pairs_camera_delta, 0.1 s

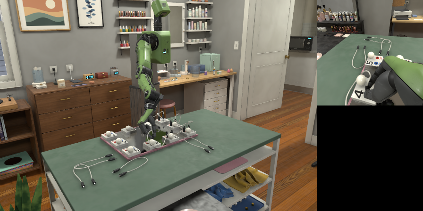R -32 151 1267, 41 90 -14, -81 29 -50, 0, tips 14 36 125, 16 58 126, 6 44 67, -10 42 59. Base. Camera 1415, -2 -96 -29

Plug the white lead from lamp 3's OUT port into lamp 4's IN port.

position x=+0 y=+1 z=+0 grip=-1 thumb thumb_x=+1 thumb_y=+7 thumb_z=-2 index index_x=+1 index_y=-7 index_z=-2 middle middle_x=+0 middle_y=+0 middle_z=+0 ring ring_x=+0 ring_y=+0 ring_z=+1 | base forward=+0 left=+0 turn_left=+0.0
